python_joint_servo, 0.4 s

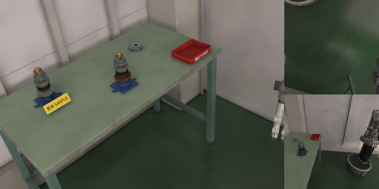R joints -25 12 23 92 -32 93 -69, 420 354 256, 0 0 -100, 0 100 0, 152, tips 0 -92 176, 30 90 178, 0 90 178, -30 90 178. Torso joints 671. Base. Camera 411 1318 1094, 42 -67 -61, -89 -45 -11
arm.servo_j([-0.439, 0.205, 0.396, 1.597, -0.565, 1.619, -1.210])
arm.gripper.move(0.152)
arm.move_thumb(0.000, -0.092, 0.176)
arm.move_index(0.030, 0.090, 0.178)
arm.move_middle(0.000, 0.090, 0.178)
arm.move_ring(-0.030, 0.090, 0.178)
torso.move(0.671)
base.move(0.000, 0.000, 0.000)

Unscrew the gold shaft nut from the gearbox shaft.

arm.servo_j([-0.440, 0.207, 0.396, 1.595, -0.566, 1.620, -1.209])
base.move(0.118, -0.001, -0.026)
